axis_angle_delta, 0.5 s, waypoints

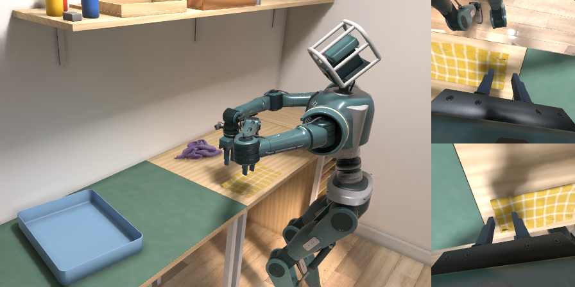R 430 133 903, -2 -4 -100, -18 -98 5, 38. L 326 175 903, -2 -4 -100, 28 96 -4, 38. Base. Camera -157 1657 1723, 36 -84 -41, -90 -42 6

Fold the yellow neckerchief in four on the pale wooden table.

right position: 0.8 1.6 -7.6; rotation: -0.09 -0.64 -0.76 0.8
left position: 1.1 -0.3 -7.6; rotation: 0.00 -0.06 1.00 6.6
base: 0.0 0.0 0.0
